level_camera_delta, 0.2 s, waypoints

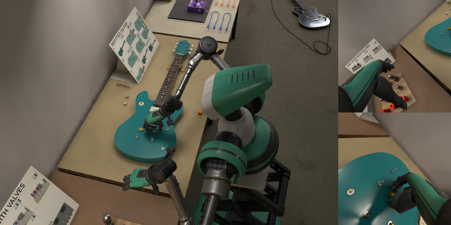R -114 1342 1108, 0 100 3, -100 0 2, 27, tips 15 25 124, 24 68 125, 6 68 125, -10 40 64, -21 39 59. L -131 1142 668, 0 100 0, 93 0 -36, 96, tips 15 12 123, 21 -106 124, 4 -106 125, -13 -107 122, -28 -104 102. Base. Camera 1400, -2 74 68, 100 3 0

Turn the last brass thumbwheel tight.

R501502501499449499496t500501500i500499500m500499500r500500502l500499500 L500500500 B500500500
